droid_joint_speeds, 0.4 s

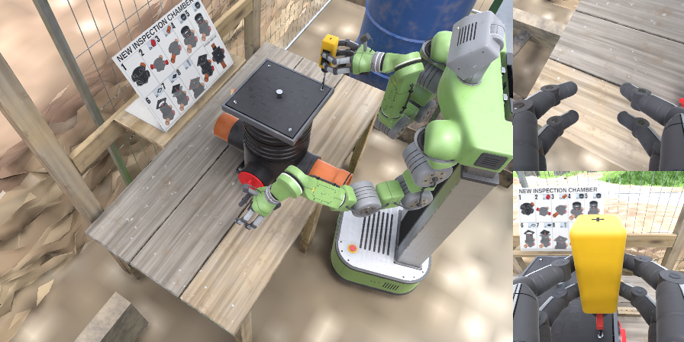R joints -57 0 90 86 -24 -129 141, 440 -63 582, 94 -23 -25, -24 -97 0, 34, tips 18 -24 146, 18 26 146, -18 26 146, -18 -25 146. L joints 26 -4 81 55 48 -121 112, 589 414 278, 55 14 -82, 10 -99 -10, 45, tips 19 30 147, 18 -31 146, -18 -31 147, -18 31 147. Torso joints 521. Base. Camera 383 1004 1474, 15 -53 -83, -96 -27 0

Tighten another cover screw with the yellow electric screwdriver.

[0.02, 0.01, 0.03, 0.00, 0.10, -0.04, -0.03, 0.85, 0.000, 0.000, 0.000, 0.000, 0.000, 0.000, 0.000, 0.000, 0.000, 0.000, 0.000, 0.000, 0.00, 0.00, 0.00, 0.00, 0.00, 0.00, 0.00, 0.64, 0.000, 0.000, 0.000, 0.000, 0.000, 0.000, 0.000, 0.000, 0.000, 0.000, 0.000, 0.000, 0.000, 0.000, 0.000, 0.000]
